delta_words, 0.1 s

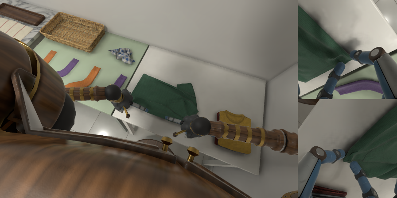R 250 871 202, 9 97 22, 36 -24 90, 22, tips 0 -21 179, 146 0 157, 0 21 179, -146 0 157. L -148 870 361, 9 97 22, -36 24 -90, 22, tips 0 21 179, 146 0 157, 0 -21 179, -146 0 158. Base. Camera 916, 0 91 41, 100 0 0

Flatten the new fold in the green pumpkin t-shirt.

R left 2 up 19 away 2 tipnear 2 tipleft 1t500500500i500500500m500500500r499500500 L right 2 up 18 tipnear 2 tipleft 1 open 1t500500500i500500499m500499500r501500500 B500500500
